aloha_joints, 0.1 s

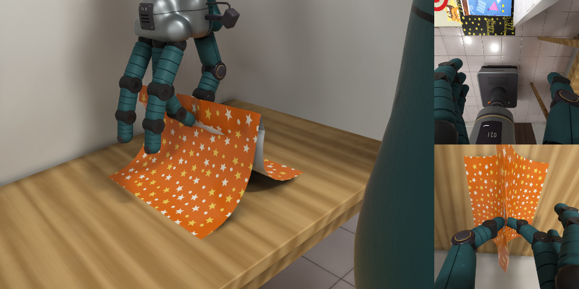R joints 41 22 -28 109 4 33 -75, 296 -753 141, 1 -1 -100, 99 12 1, 0, tips 0 -19 231, 37 124 232, 0 8 234, -37 124 232. L joints -33 47 -9 95 -15 49 128, 644 -108 219, 0 0 -100, 0 -100 0, 202, tips 0 120 232, 37 -117 234, 0 -117 234, -37 -117 234. Torso joints 93. Camera 716 -153 414, -56 -71 -43, -76 65 -9
[-0.579, 0.823, -0.150, 1.655, -0.269, 0.850, 2.236, 1.00, 0.000, 0.120, 0.232, 0.037, -0.117, 0.234, 0.000, -0.117, 0.234, -0.037, -0.117, 0.234, 0.711, 0.380, -0.485, 1.894, 0.070, 0.574, -1.317, 0.00, 0.000, -0.019, 0.231, 0.037, 0.124, 0.232, 0.000, 0.008, 0.234, -0.037, 0.124, 0.232, 0.093]

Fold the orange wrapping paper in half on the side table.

[-0.580, 0.822, -0.150, 1.657, -0.270, 0.847, 2.237, 1.00, 0.000, 0.120, 0.232, 0.037, -0.117, 0.234, 0.000, -0.117, 0.234, -0.037, -0.117, 0.234, 0.741, 0.300, -0.449, 1.891, 0.111, 0.633, -1.368, 0.00, 0.000, -0.014, 0.229, 0.037, 0.124, 0.232, 0.000, -0.002, 0.229, -0.037, 0.124, 0.232, 0.093]
